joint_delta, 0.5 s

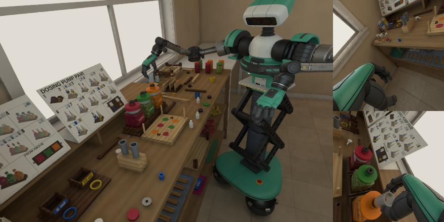R joints 66 55 -35 82 52 -85 20, 597 -414 256, -2 -3 -100, 99 -17 -1, 28, tips 15 23 124, 24 66 125, 5 66 126, -10 43 56, -22 42 51. L joints 114 84 -105 122 71 -64 42, 464 315 206, -1 0 -100, -100 1 1, 38, tips 15 -20 125, 24 -73 125, 7 -73 126, -10 -40 66, -21 -39 60. Torso joints 309. Base. Camera 1125 722 670, -42 -77 -48, -85 52 -10

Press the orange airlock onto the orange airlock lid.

R482504500506499515505485t501518496i499492498m500489496r500500500l500500500 L500499500500500500500501t500500500i500500500m500500500r500500500l500500500 B500500500
